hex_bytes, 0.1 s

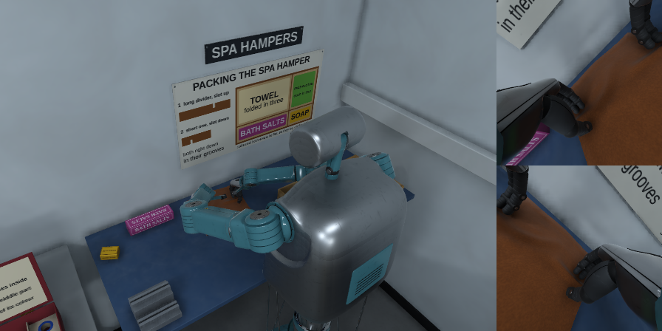R -30 1184 1315, 0 100 0, -50 -1 86, 29, tips 15 25 124, 21 69 125, 4 68 125. L -194 1184 1218, 0 100 0, 51 0 -86, 29, tips 15 -25 125, 21 -69 125, 4 -69 125. Base. Camera 1200, 1 60 80, 100 -2 0

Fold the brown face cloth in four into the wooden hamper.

800800800800800800E0D80884B7EC7F97CC7F38007DD7F9800800800800800800D998087AA7EC8008377F38008287F9800800800
